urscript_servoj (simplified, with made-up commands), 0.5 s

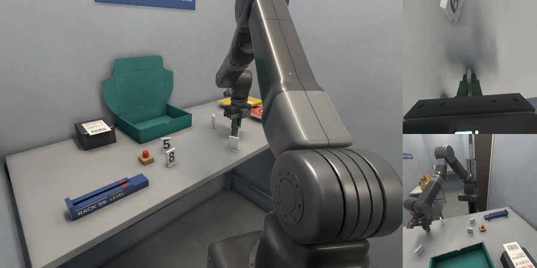R joints 10 62 60 0 57 -27, 675 -170 32, 0 0 -100, 29 -96 0, 7. Torso joints 489. Camera -111 239 448, 85 -28 -45, -29 -96 4
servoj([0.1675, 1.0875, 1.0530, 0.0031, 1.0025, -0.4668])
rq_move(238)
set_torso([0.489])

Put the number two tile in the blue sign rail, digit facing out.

servoj([0.1564, 0.9855, 1.0632, 0.0041, 1.0951, -0.2936])
rq_move(252)
